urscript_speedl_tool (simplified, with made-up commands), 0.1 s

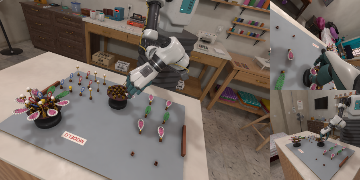R 57 353 436, -18 96 22, -72 2 -69, 20, tips 15 22 124, 15 71 126, 7 44 74, -10 40 66, -21 39 60. Base. Camera 475, 10 60 79, 99 -16 0

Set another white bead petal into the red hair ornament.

speedl(in_tool([0.089, -0.021, -0.045, 0.12, 0.45, 0.47]), a=5)
rq_move(198)
set_thumb([0.000, 0.000, 0.000])
set_index([0.000, 0.000, 0.000])
set_middle([0.000, 0.000, 0.000])
set_ring([0.000, 0.000, 0.000])
set_little([0.000, 0.000, 0.000])
set_base([0.000, 0.000, 0.00])
